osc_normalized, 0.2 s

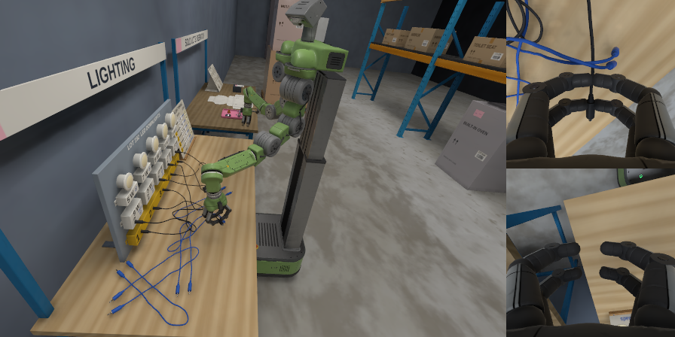R 271 -484 919, 0 0 -100, 18 98 0, 22, tips 18 -19 131, 18 19 131, -18 19 131, -18 -20 131. L 384 500 874, -9 -7 -99, -80 -59 11, 0, tips 18 8 131, 18 -5 131, -18 -10 130, -18 12 130. Base. Camera 312 1257 1636, -7 -84 -54, -99 1 10

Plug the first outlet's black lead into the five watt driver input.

[0.000, 0.000, 0.000, 0.000, 0.000, 0.000, 0.65, 0.000, 0.000, 0.000, 0.000, 0.000, 0.000, 0.000, 0.000, 0.000, 0.000, 0.000, 0.000, 0.000, 0.000, 0.000, 0.000, 0.000, 0.000, 1.00, 0.000, 0.000, 0.000, 0.000, 0.000, 0.000, 0.000, 0.000, 0.000, 0.000, 0.000, 0.000, 0.000, 0.000, 0.000]
